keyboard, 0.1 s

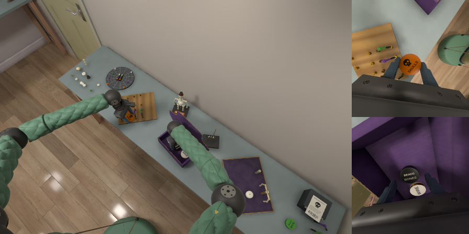R 8 1222 414, 8 99 -13, 84 0 54, 74. L -292 1118 561, 25 96 -9, -33 0 -94, 52. Base. Camera 1266, 0 89 45, 100 0 0

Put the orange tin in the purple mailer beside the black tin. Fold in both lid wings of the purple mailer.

R> d3 r22 s2 i1 L> d25 f3 s10 e2 x8
